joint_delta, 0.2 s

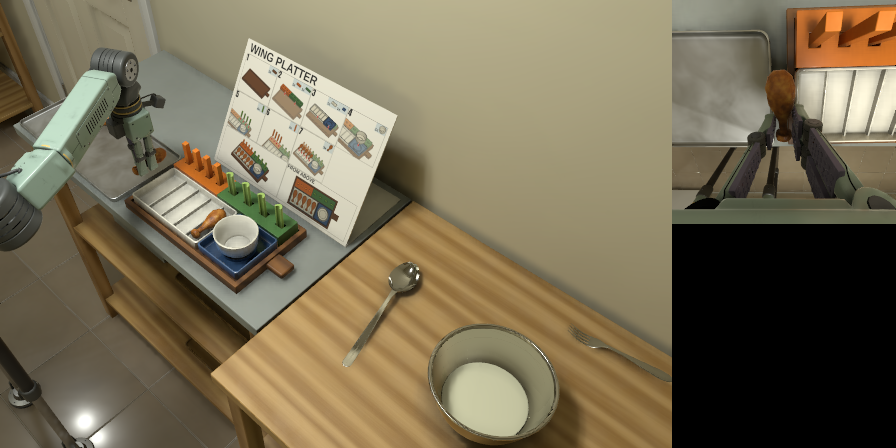R joints 98 102 -72 121 -70 98 28, 543 -220 86, 0 1 -100, -3 -100 -1, 20. Torso joints 603. Base. Camera 28 -1244 1035, 51 45 -74, 66 -75 0

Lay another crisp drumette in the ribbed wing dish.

R541509487468495501440498 B500500500
